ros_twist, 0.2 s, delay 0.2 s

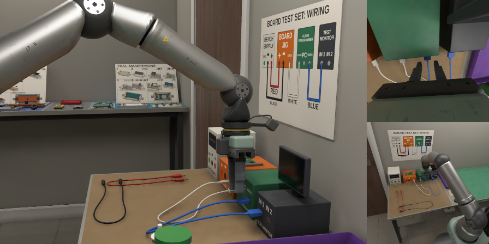R 142 -615 77, -14 2 -99, -99 -2 13, 31. Camera -654 -332 365, 97 -19 -16, -19 -98 0

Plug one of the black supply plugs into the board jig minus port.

twist: {linear: {x: 0.176, y: 0.160, z: 0.011}, angular: {x: -0.19, y: -0.13, z: 0.95}}
gripper: {position: 0.021}
